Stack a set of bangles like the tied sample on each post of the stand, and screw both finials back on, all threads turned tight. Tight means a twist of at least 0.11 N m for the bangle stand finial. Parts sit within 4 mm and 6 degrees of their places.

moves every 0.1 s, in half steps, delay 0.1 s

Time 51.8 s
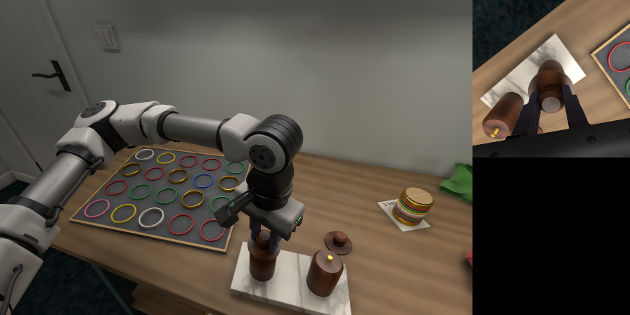C538 R507607313500600500425500566031e428562354

R500498500500408500500
R500498500500384500500
R500498500502380499500
R500498500502378499500
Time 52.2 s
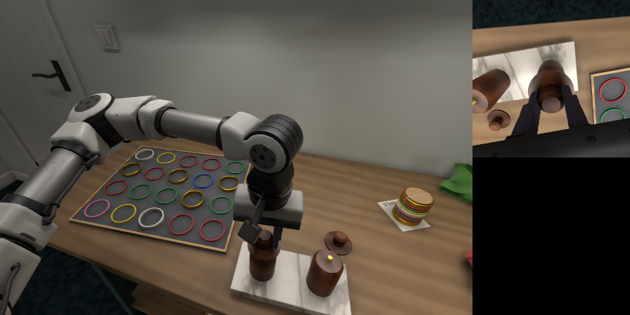C538 R507607313500600500401500511031e427558353

R500498500502378499500
R500496500500378500500
R502496499501378497500
R502496499501378497500e495478494
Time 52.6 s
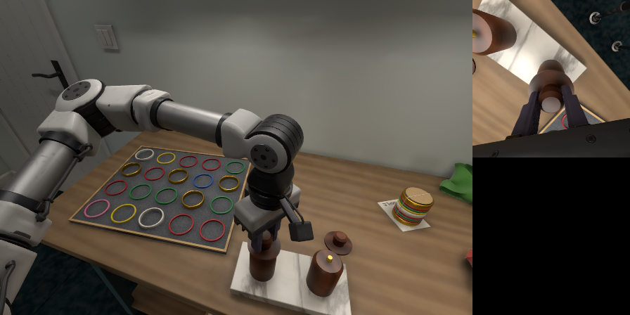C538 R507607313499600500434499425031e425549351

R502496499502378499500e498488496
R502496499502378499500e500496500
R502496499501378497500e498500501
R502496499501378497500e497494499
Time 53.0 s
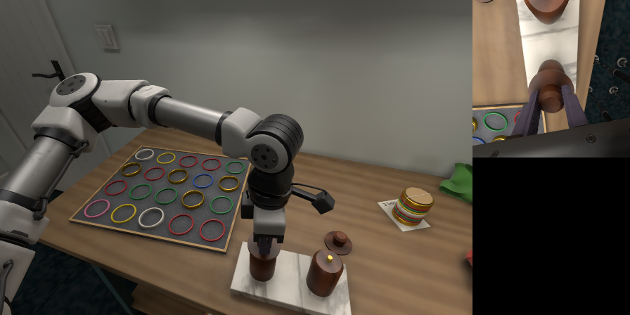C538 R507607313499600500502500400031e425547350

R500494500502378499500e500502500
R500494500502378499500
R500494500502378499500e501506502
R500494500502376499500e502498499
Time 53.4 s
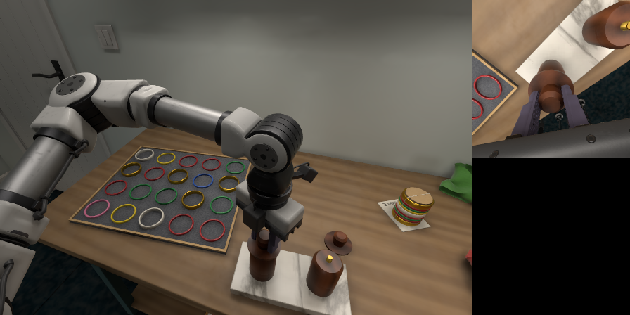C538 R507607313500600499576500435031e425547351

R500494500502376499500e501504502
R500494500502378499500e502498499
R500492500502378499500
R500492500502378499500
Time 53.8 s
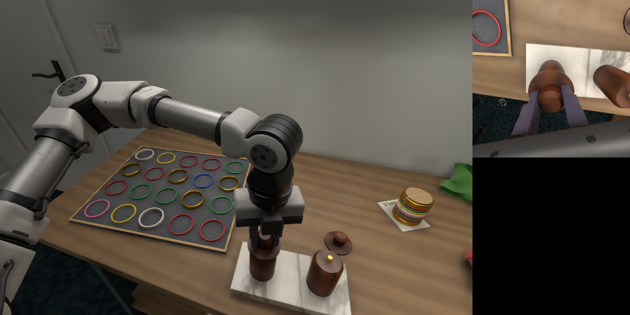C538 R507606313500600500599500514031e425548351

R500492500502386499500
R500492500500424500500
R500498500500468500500
hold
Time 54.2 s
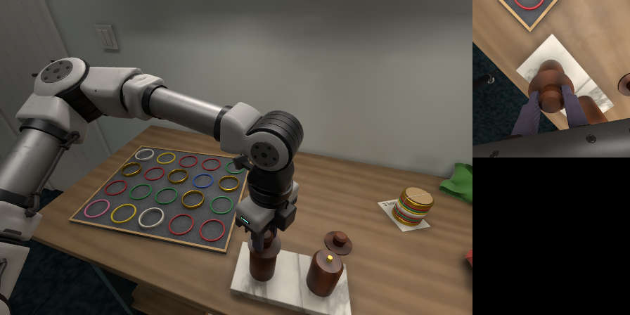C538 R507605313500600500570500571031e424540348

R500502500
hold
R501488502500504500500e499504503
R501464506500508500500e497508504
R507458523500530500500e502536514
